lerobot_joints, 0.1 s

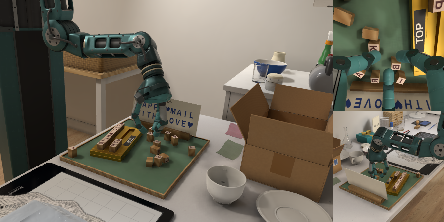R joints -25 0 97 -25 -66 -139, 417 110 62, -1 0 -100, -98 21 0, 27, tips 0 -22 153, 19 11 153, -19 11 153. Torso joints 753. Base. Camera 923 -443 399, -60 72 -35, 75 65 8
{"j1.pos": -25.2, "j2.pos": -0.3, "j3.pos": 97.4, "j4.pos": -25.4, "j5.pos": -65.9, "j6.pos": -138.9, "grip.pos": 18, "thumb_x.pos": 0.0, "thumb_y.pos": -22.1, "thumb_z.pos": 152.8, "index_x.pos": 18.9, "index_y.pos": 10.9, "index_z.pos": 152.7, "middle_x.pos": -18.7, "middle_y.pos": 10.8, "middle_z.pos": 152.6, "t1.pos": 752.8, "forward.pos": 0.0, "left.pos": 0.0, "turn_left.pos": 0.0}

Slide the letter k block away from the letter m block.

{"j1.pos": -23.7, "j2.pos": 3.1, "j3.pos": 93.1, "j4.pos": -25.5, "j5.pos": -65.0, "j6.pos": -138.0, "grip.pos": 18, "thumb_x.pos": 0.0, "thumb_y.pos": -21.4, "thumb_z.pos": 152.8, "index_x.pos": 18.3, "index_y.pos": 10.4, "index_z.pos": 152.6, "middle_x.pos": -17.9, "middle_y.pos": 10.2, "middle_z.pos": 152.0, "t1.pos": 752.8, "forward.pos": -0.2, "left.pos": 0.0, "turn_left.pos": 0.0}
